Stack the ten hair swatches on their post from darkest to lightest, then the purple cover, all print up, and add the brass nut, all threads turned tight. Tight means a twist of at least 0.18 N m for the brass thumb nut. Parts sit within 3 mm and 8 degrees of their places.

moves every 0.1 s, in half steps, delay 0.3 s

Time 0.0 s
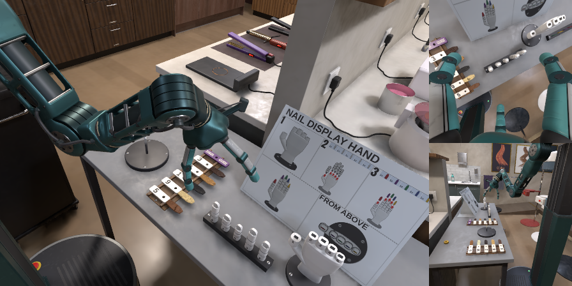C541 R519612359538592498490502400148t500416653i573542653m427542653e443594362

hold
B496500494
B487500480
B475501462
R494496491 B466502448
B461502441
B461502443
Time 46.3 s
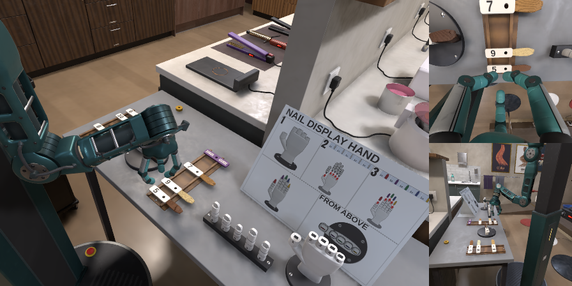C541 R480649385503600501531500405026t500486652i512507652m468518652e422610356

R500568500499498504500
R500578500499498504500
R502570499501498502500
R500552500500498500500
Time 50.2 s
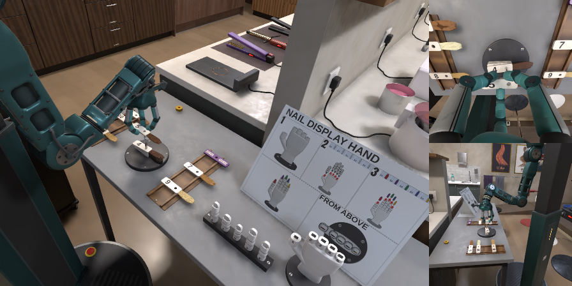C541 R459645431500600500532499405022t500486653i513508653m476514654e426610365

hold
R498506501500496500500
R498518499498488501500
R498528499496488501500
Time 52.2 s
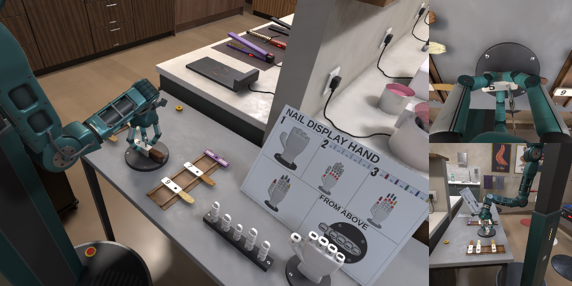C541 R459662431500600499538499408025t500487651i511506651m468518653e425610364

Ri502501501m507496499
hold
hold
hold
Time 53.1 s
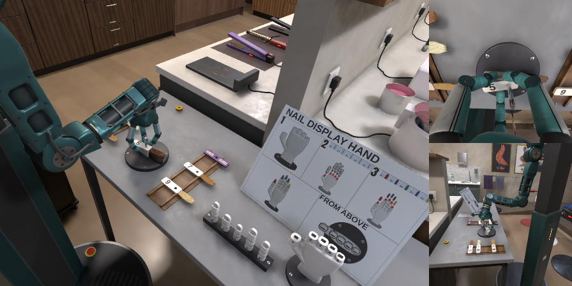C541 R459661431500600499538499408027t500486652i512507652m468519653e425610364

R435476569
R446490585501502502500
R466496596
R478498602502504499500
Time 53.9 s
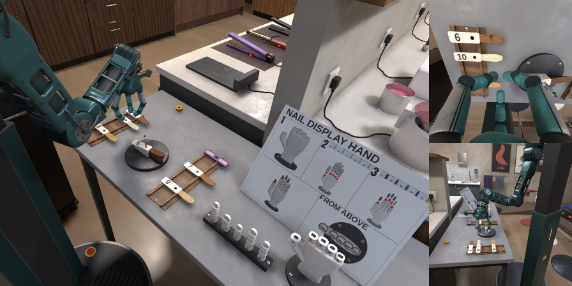C541 R442649458500600498536499407027t500486652i512507652m468519653e428606382

R492500565
R498500534
hold
hold
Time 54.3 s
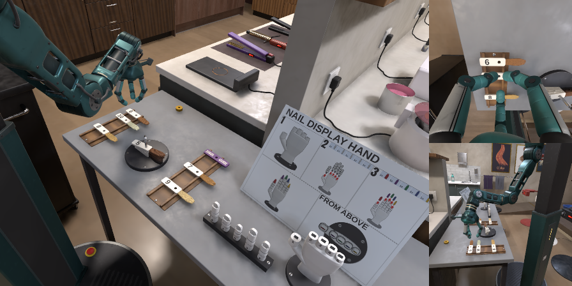C541 R439649479500600499534499406027t500486652i512507652m468519653e430597400

hold
R500500500
hold
R501518502
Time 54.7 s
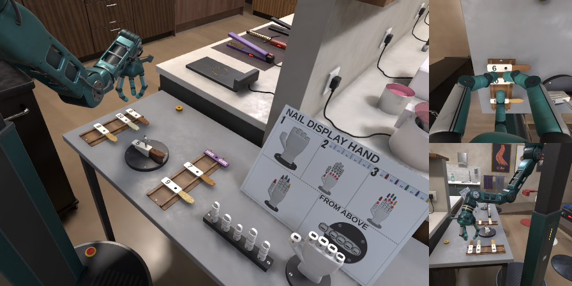C541 R439649484500600500533500406027t500486652i512507652m468519653e430595403

R502550501
R502570501
R502576499500502500500
R500564500
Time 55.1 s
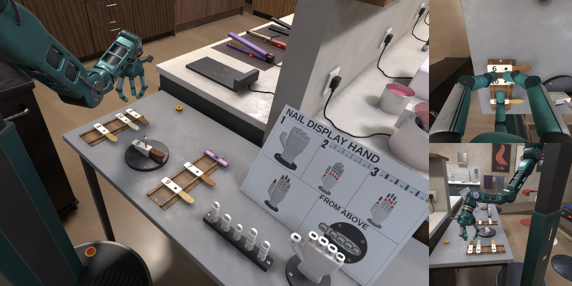C541 R439650484500600500533500406027t500486652i512507652m468519653e430595403

R501544502
R501524502
hold
R499500498
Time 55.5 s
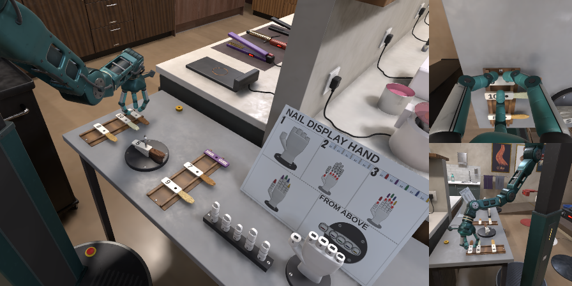C541 R439665484500600499532499405027t500486652i512507652m468519653e430594405

hold
hold
Rm510494499
hold
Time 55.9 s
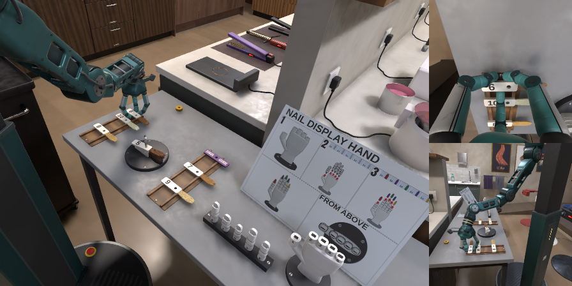C541 R439669484500600500532500405027t500486652i512507652m468519653e431593406

R500500500
Rm508495499
Rm512493498
Rm514492497
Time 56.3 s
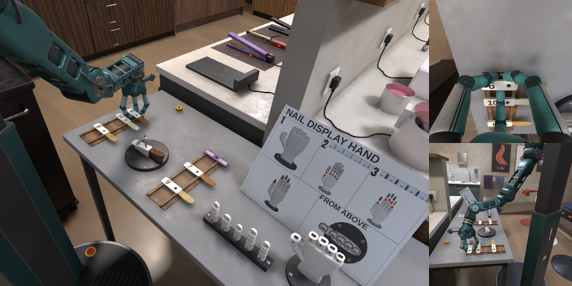C541 R439669484500600500532500405023t500486652i512507652m473516653e431593406

Rt500502501i499499500m515491496
Rm517490494
Rt500504500i497498500m518490492
hold
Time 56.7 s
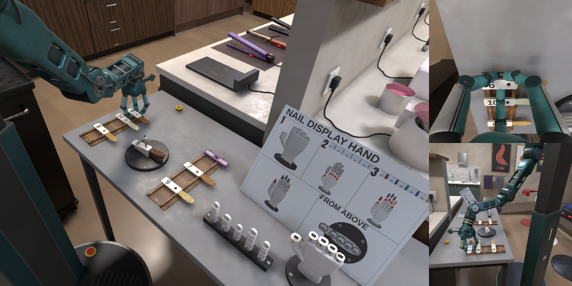C541 R439668484500600500532500405022t500485653i513507653m475514654e431593406

hold
hold
R500486500
R502464499
R503438495
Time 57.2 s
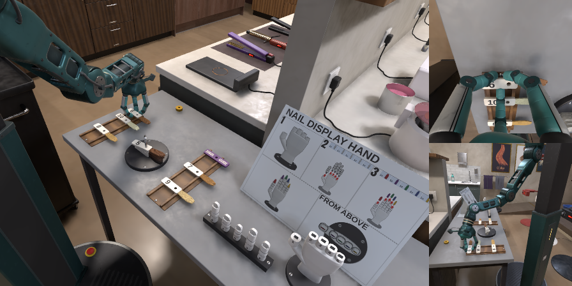C541 R439668484500600500532500405022t500485654i513507654m476514654e431593406

R504420484
R511416467
R518426449
R525448428
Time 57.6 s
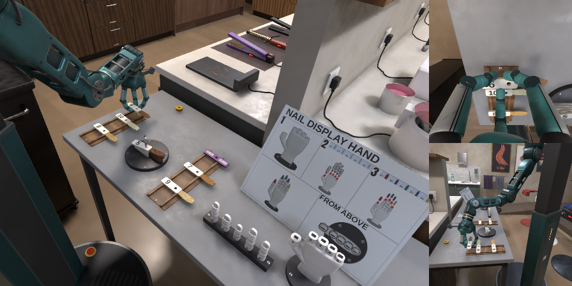C541 R440658484500600500533500405022t500485654i513507654m476514654e430595403

R530470416
R534488409498502501500
R533500407
R533504407
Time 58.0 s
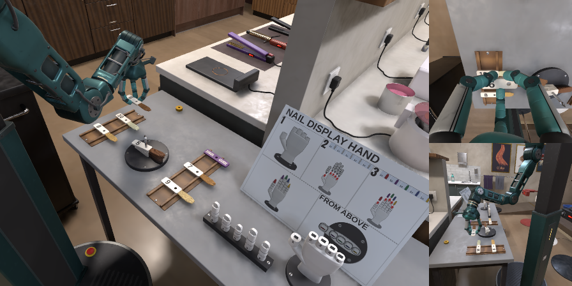C541 R444644471500600501532500405022t500485654i513507654m476514654e430600394

R534506409
R534506409
R532506411498502501500
R526504426
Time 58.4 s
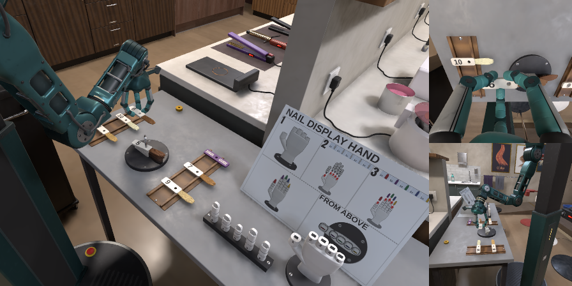C541 R451644451500600501532501405022t500485654i513507654m476514654e430606379

R519504444
R510502470
R504500491
hold
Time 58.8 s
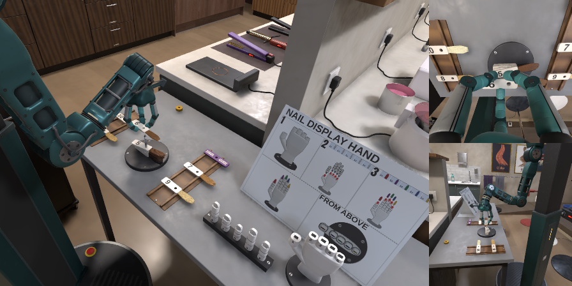C541 R458645433500600501531501405022t500485654i513507654m476514654e427609367

hold
R498504499500486500500
R495508497500474500500
R497514497500478500500
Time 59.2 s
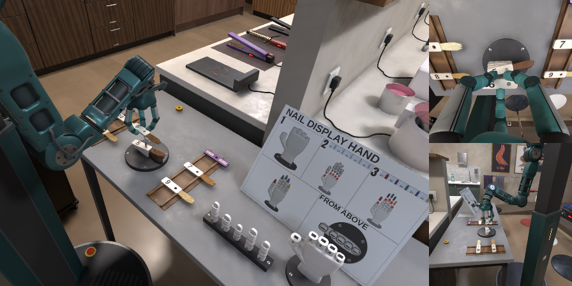C541 R459645431500600500531500405022t500485654i513507654m476514654e426610365

R500520500500486500500
R500528500
R500534500
R500544500
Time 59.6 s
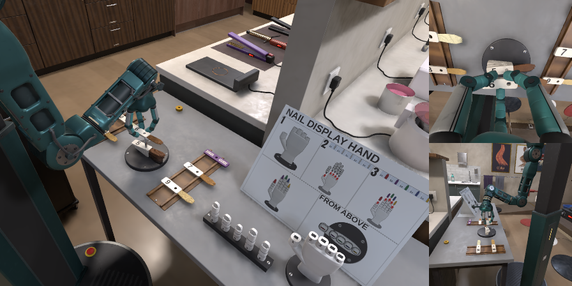C541 R458647430500600500544500410022t500485654i513507654m476514654e427610365

R500548500
R501538502
R503524503
R503510503
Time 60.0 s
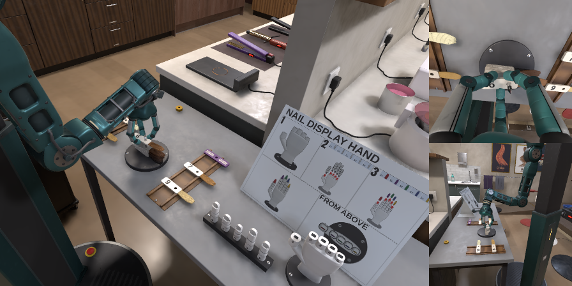C541 R458656430500600500545500411022t500485654i513508654m476514654e426610364

Rt500501498i499499498m503498498
R501502504t500501496i499499496m505497496
Rt500502495i500500497
Rt500502495i499499497m499501498
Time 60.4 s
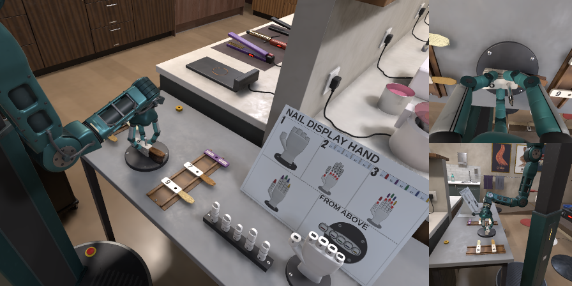C541 R458660430500600500545500411022t500485654i513507654m476514654e426610364

R500500500i498499498m495503499
Rt500502500i498499500m491505500
Rt500501505i500500502m490506502
Rt500499504m496503502
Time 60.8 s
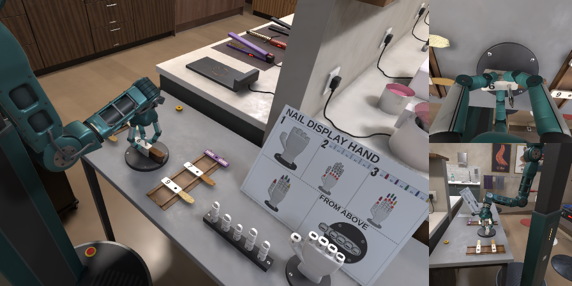C541 R458660431500600500545500411023t500486649i512507650m473516652e426610364

Rm501499501
Rm504498499
hold
hold
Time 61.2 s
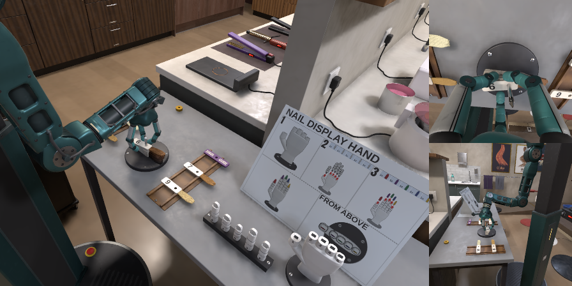C541 R458660431500600500545500411029t500487653i512507652m464521654e426610364

hold
R496504507500506500500
R493508512500512500500
R492508515500514500500
R491504517500512500500
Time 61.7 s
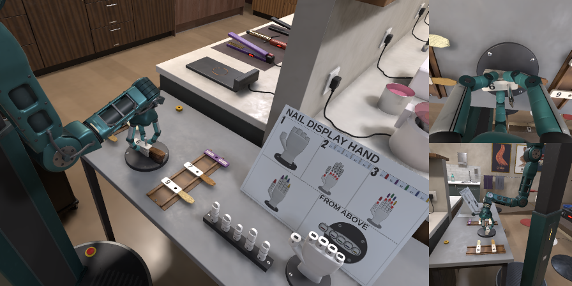C541 R458660431500600500545500411026t500486652i512507652m468518653e426610364

R492500515500510500500
R495500510500510500500
R496500507
hold
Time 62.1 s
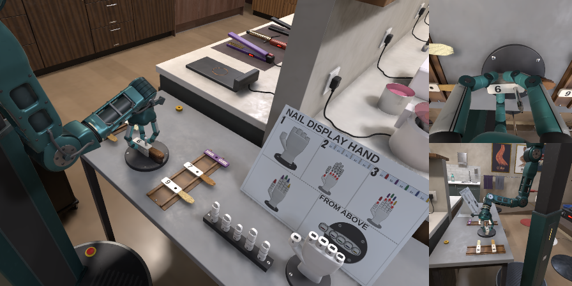C541 R456662434500600500537500407026t500486652i512507652m468518653e425610364

hold
hold
R499486498
R503470495
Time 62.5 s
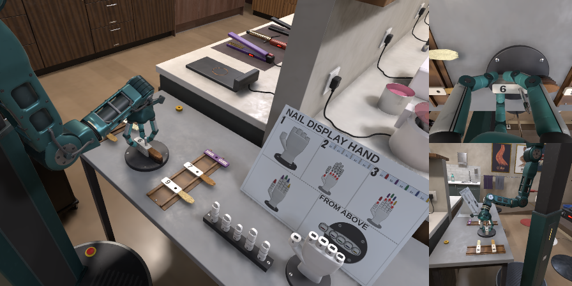C541 R456662436500600500533500406026t500486652i512507652m468518653e425610365

R514454485
R529444473
R549456454
R567478443
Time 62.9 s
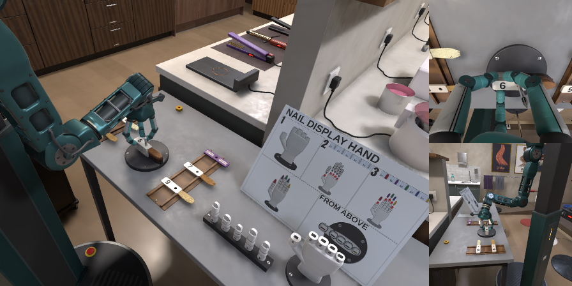C541 R456659435500600500533500406026t500486652i512507652m468518653e425610364

R579490441
R583494449
R588496459
R593498469
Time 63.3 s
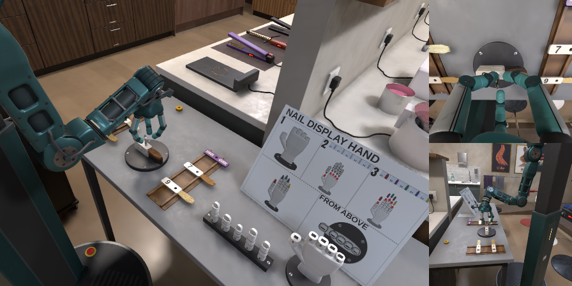C541 R466650426500600500533500406026t500486652i512507652m468518653e427610364

R595498474
R593498477
R580500481
R560500484
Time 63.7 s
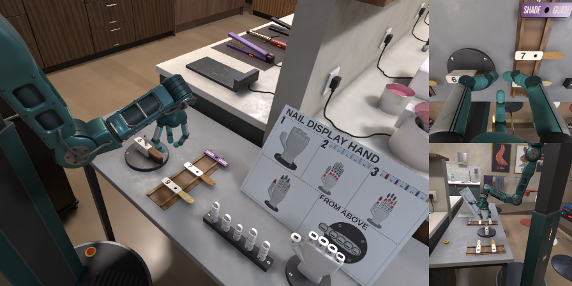C541 R485649417500600500533500406026t500486652i512507652m468518653e437608366

R531500491
hold
hold
hold
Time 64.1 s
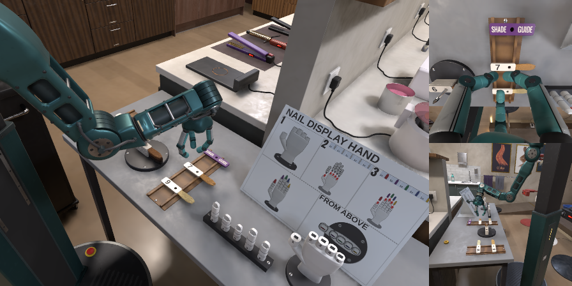C541 R503649412499600500533500406026t500486652i512507652m468518653e450604369

R500534500
R502566499
R500578500
R500572500
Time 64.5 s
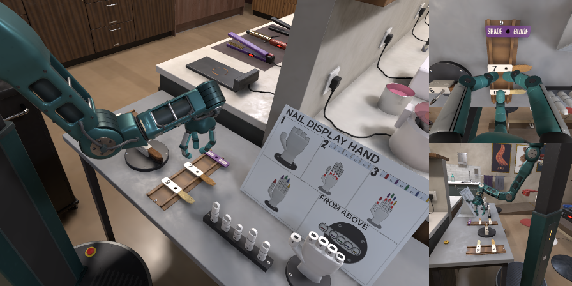C541 R504649412500600500533500406026t500486652i512507652m468518653e450603369

R500552500
R500532500
R500514500
R500504500
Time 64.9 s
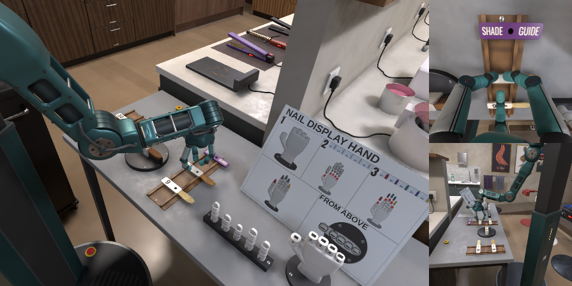C541 R504664412500600499533500406026t500486652i512507652m468518653e450604369

hold
hold
Rm508495500
Rm510494500
hold
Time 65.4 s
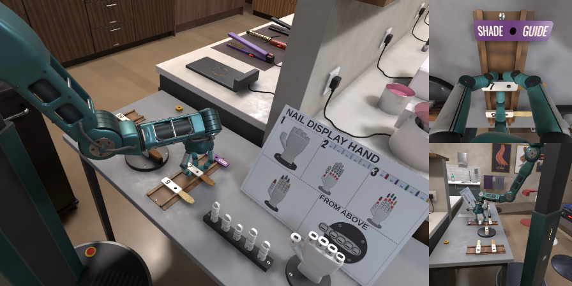C541 R504669412500600500533500406026t500486652i512507652m468518653e450604369

Rm508495499
Rm511493497
Ri500500501m515491496
Rm517490494
Ri498499501m518490493
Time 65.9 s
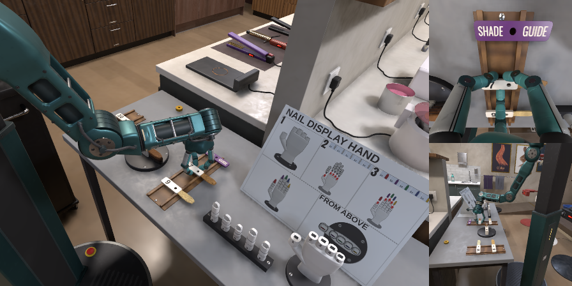C541 R504668412500600500533500406022t500486653i512507652m474515654e450604369

Rt500502499i497498500m518490492
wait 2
R500484500
R498462501
R493436504
R483416507
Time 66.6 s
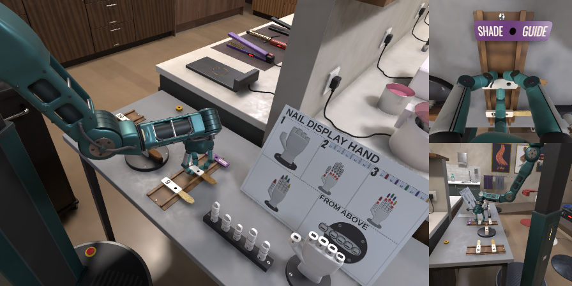C541 R504668412500600500533500406022t500485653i513507654m476514654e450604369

R465416515500502500500
R444430523
R424452531
R413474536
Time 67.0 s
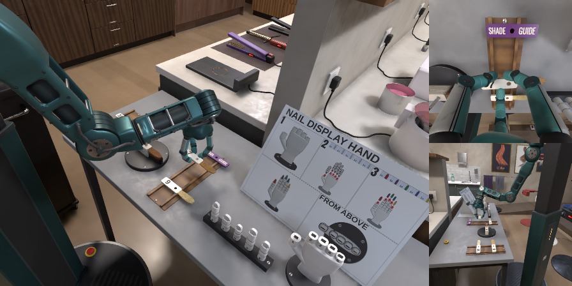C541 R502653413501600500533500406022t500485653i513507654m476514654e448604369

R407492538
R407502538501502502500
R407504538
R411504537
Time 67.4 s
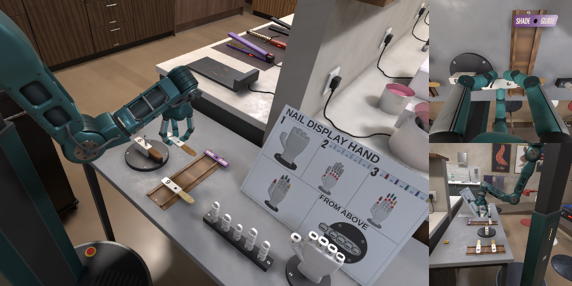C541 R485644420501600500532500405022t500485653i513507654m476514654e440607369

R424504531
R442504523
R470502513
R491500505
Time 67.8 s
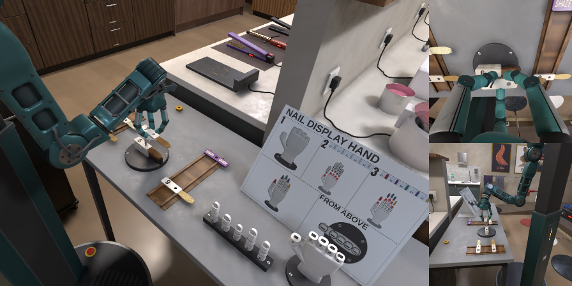C541 R464645428500600500531499405022t500485653i513507654m476514654e429609366

hold
hold
R501510498498502501500
R499522498498504499500
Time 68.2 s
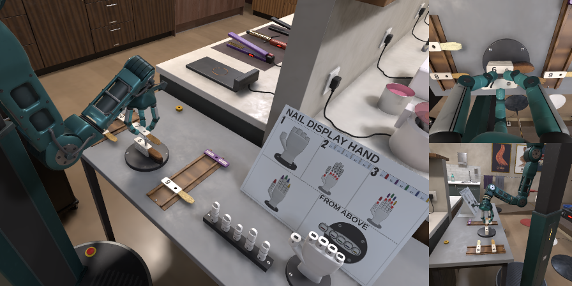C541 R459645431500600500531500405022t500485653i513507654m476514654e426610365

R499526498
R500528500
R500538500
R500548500499500498500
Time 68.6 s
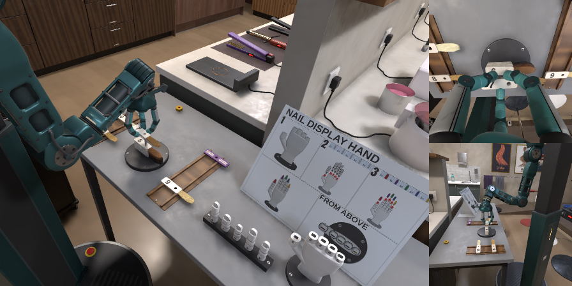C541 R459648430501600499530499405022t500485653i513507654m476514654e426610364

R502540501
R504524505500500500500
R504510505
hold
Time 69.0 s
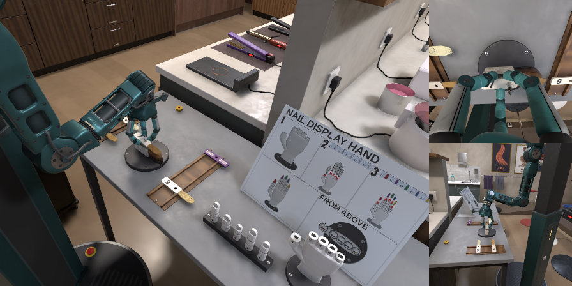C541 R459657430501600498530498404022t500485653i513507654m476514654e424610363

hold
Ri499499497m489506500
Rt500503499i501501497m488507499
Ri503501498
R500500500t500501500i501501499m492505499
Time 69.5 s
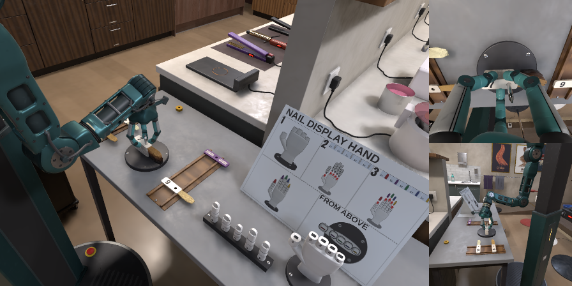C541 R459659431501600498529498404022t500485653i513507654m476514654e425610363

Rt500499501i500500501m500500499
Rm503498500
R500500500i499499501
Rm503498500
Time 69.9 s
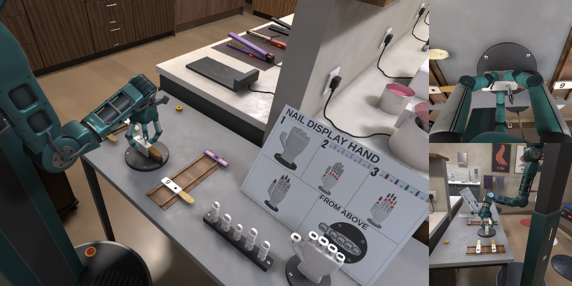C541 R459659431501600498529498404030t500488652i514508651m464521653e425610363

hold
hold
hold
R500482500
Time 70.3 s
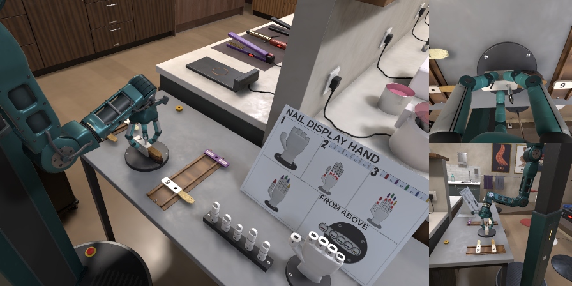C541 R459659431501600498530498404028t500486653i513507652m467519653e425610363

R497466505
R481454520
R457452540
R437468556
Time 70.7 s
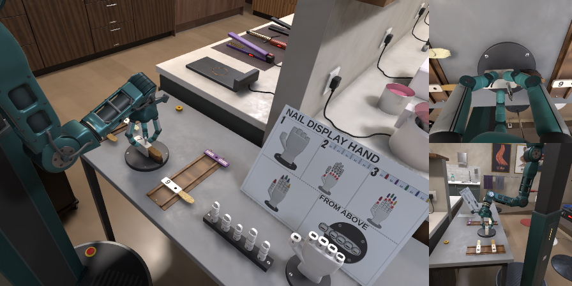C541 R459656431501600498529498404027t500486653i513507652m468519653e425610363

R421490563
R409500558501498502500
R404500549502496501500
R403498545
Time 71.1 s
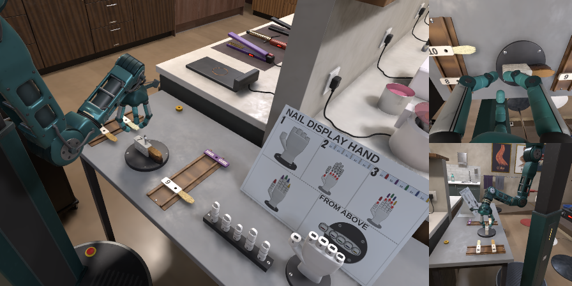C541 R449648441501600498530498404027t500486653i513507652m468519653e425609367

R406500540502498501500
R418500534503498503500
R435500527
R465500515
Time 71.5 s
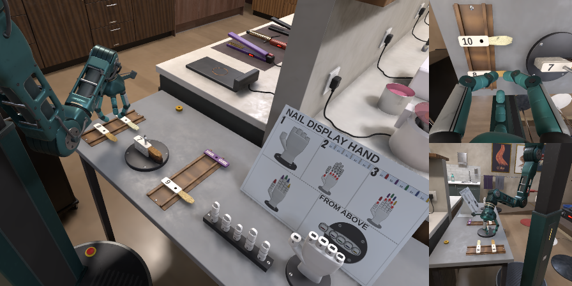C541 R428648452501600499531499405027t500486653i513507652m468519653e422609373

hold
hold
R501498498500498500500
hold
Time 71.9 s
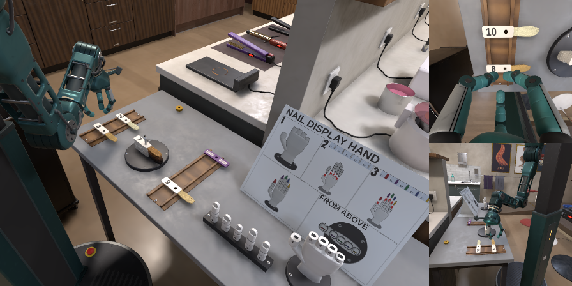C541 R416649457500600500532500405027t500486653i513507652m468519653e420608376

hold
R499534502
R497566505
R496578501
